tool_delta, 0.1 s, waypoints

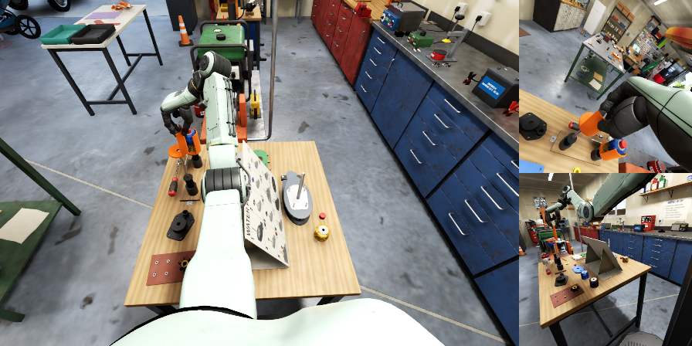R -273 495 629, -12 99 1, -99 -12 9, 1, tips 19 45 149, 31 66 149, 8 64 150, -13 52 67. Base. Head -42 49. Camera 1664, 0 75 66, 100 0 0

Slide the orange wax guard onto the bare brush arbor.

R500499530500500500499t500511496i499496499m499493496r500500500 B500500501 E501500
